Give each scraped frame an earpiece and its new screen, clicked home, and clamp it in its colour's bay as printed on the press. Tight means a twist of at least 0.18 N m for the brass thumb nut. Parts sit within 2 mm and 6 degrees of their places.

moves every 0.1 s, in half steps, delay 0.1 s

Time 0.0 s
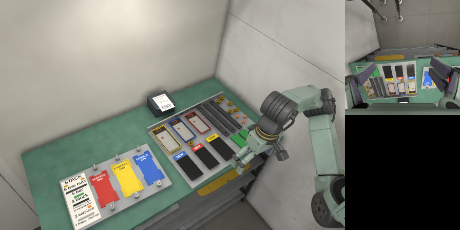C547 R574675361500600500412500452120e637655411

hold
B502502500
B508508502
B516515504
B524523505
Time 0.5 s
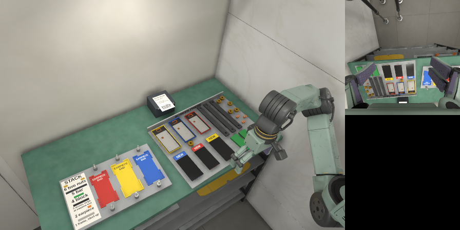C547 R571675362500600500412500452120e636655411

B531529507
B536535508
B540539509
B541540509
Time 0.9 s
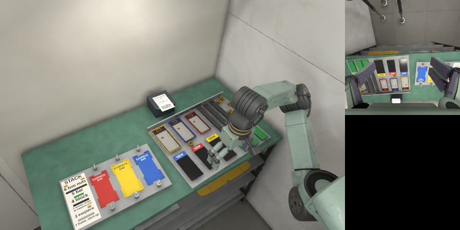C547 R551675365500600500414500450120e617655416

B541540509
B541540509
B538536508
B534532508
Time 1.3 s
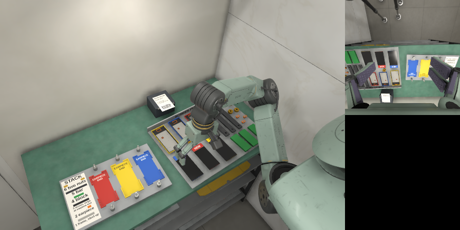C547 R526675369500600500415500448120e590655421

B528527506
B521521505
B513513503
hold
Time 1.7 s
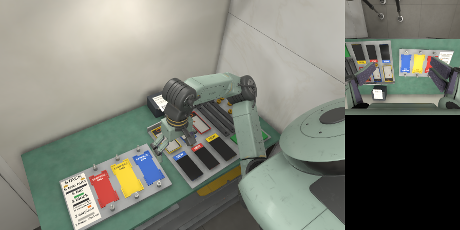C547 R509675371500600500416500446120e571655425

hold
hold
hold
hold
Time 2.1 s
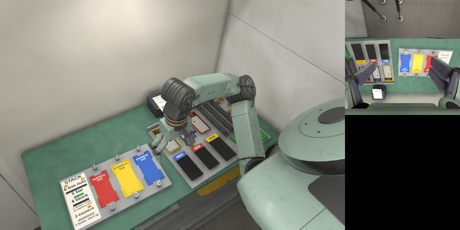C547 R509675371500600500416500446120e569655425

hold
hold
R509498525500522500495
R519496551500546500488
R527494570500562500500
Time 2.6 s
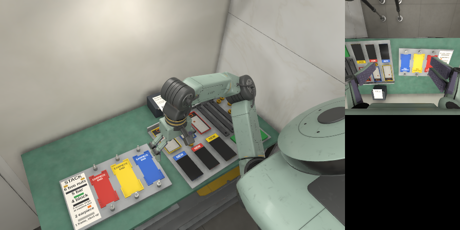C547 R510675373500600500413500451120e571655425

R527494572500568500485
R528494576500570500500
R528492576500568500493e575486484
R528492576500568500500
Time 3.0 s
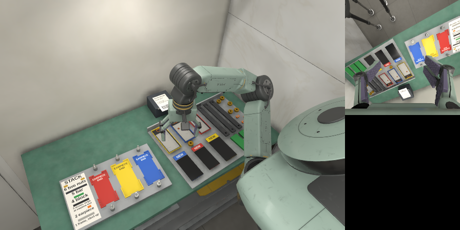C547 R515674388500600500400500497101e587654425

R528494576500572500491
R528496576500570500500
R528496576502568498494
R528496576502570498500
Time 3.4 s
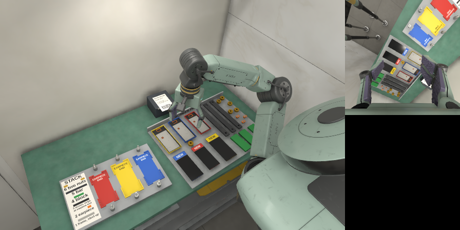C547 R521672404500600499411500546089e601651421

R528498574500570500496
R528500576500570500500
R528500576502568500500e522502493
R528500576502568500500e517506498
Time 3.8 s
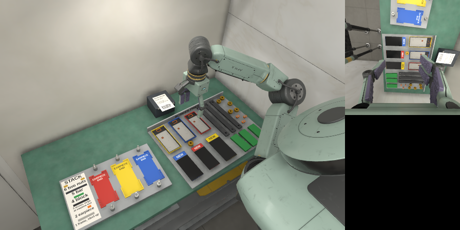C547 R527672420500600499446501584082e610648416

R528504576500570500497
R528504574500568498500
R526504574502566498500e506506501
R522504565502558500500e502514509
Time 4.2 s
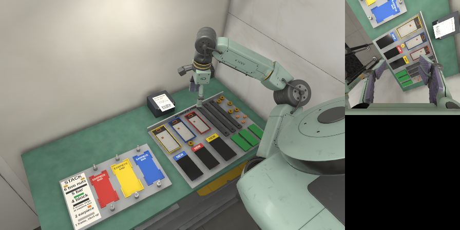C547 R533672436500600499493501600079e613648414

R518508555500550500500e503506503
R522512558500554500500e503496495
R526518567502562500500e503496495
R527532572502566500500e504516509
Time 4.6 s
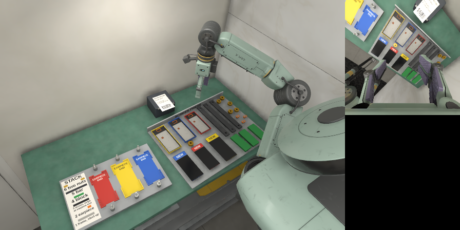C547 R538674449500600499534501594079e613649415

R525546569500564500500e505532522
R521562560500554500500e510534521
R517570545502542498500
R512574529502528498500
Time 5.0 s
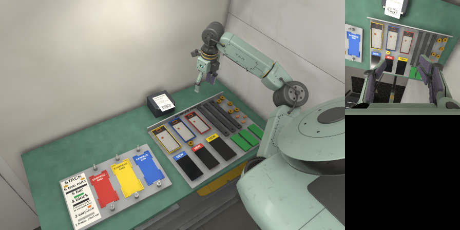C547 R543683463500600499572501569079e614654418

R506576520502518500500
R504574511
R502572502500504500500
R500568500
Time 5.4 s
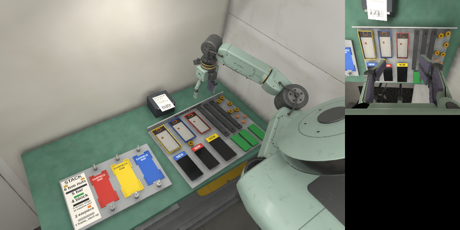C547 R545699468500600500582500558079e618660420

R500570500
R500570500
R500570500
R500570500
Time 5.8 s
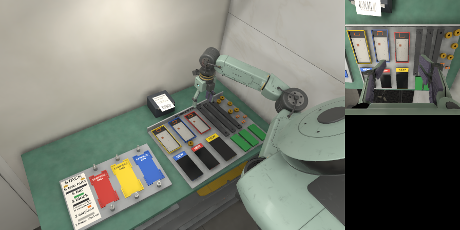C547 R545714468500600500582500557079e621666421

R500568500
R500564500
R500554500
R500534498
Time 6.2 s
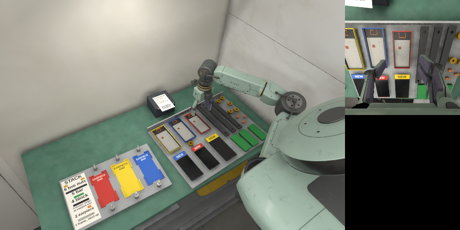C547 R545728468500600500582500557079e623673423

hold
R500500500
hold
hold
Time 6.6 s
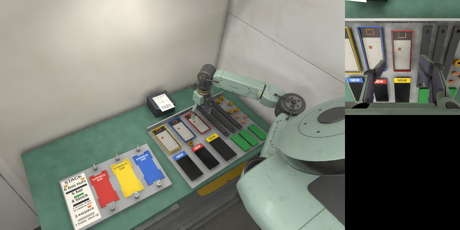C547 R545732468500600500582500557079e624675423

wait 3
R497516503
R495534505
R495548505
R497548503
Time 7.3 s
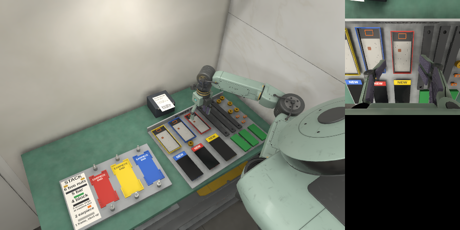C547 R544736469500600500582500557079e623676424

R498546502
R498542500
R500532500
R500522498
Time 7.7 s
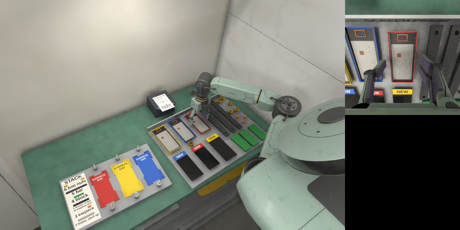C547 R544745469500600500582500557079e623681425

R500512498
hold
hold
hold
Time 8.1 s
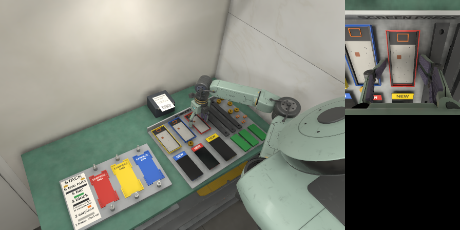C547 R544749469500600500582500557079e623682425

R500500502500500500486
hold
R500500500
hold
hold
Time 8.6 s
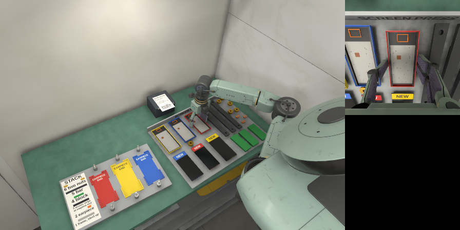C547 R544749469500600500582500557068e623682426

hold
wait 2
R500476500
R497450497
R485432486
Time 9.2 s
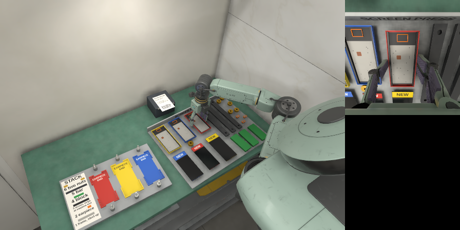C547 R544745469500600500582500557067e623681425

R468432470
R446452449
R429476435
R420490427500502500500
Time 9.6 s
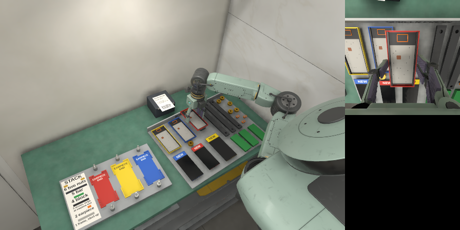C547 R536734461500600500582500557067e620674425

R421492425
R421492425
R420494427e441494517
R419494424498502502500
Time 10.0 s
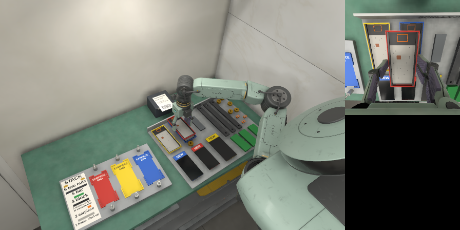C547 R519732446500600501583499556067e609670428

R417494422e430510521
R419494422e423522524
R421498425500502500500e420512517
R419498424
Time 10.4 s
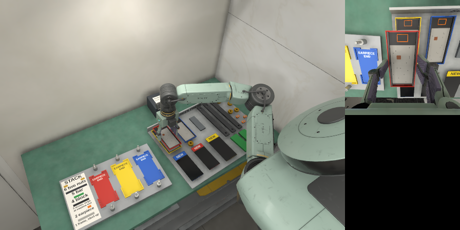C547 R502731429500600500583500555067e594672432

R419498424
R419500424
R417502424500502502500
R419504424
